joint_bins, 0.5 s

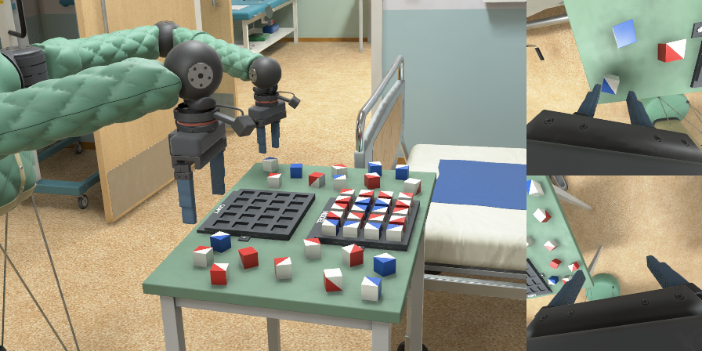R joints 101 52 -89 89 -83 99 -142, 847 -371 269, 0 0 -100, 0 -100 0, 110. L joints 91 74 -95 112 88 -85 16, 679 479 74, 0 0 -100, -37 -93 0, 46. Torso joints 538. Camera 1277 -1334 695, -30 89 -35, 95 30 -5

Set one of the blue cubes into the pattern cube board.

128 128 128 128 128 128 128 255 124 129 127 127 126 132 122 108 128
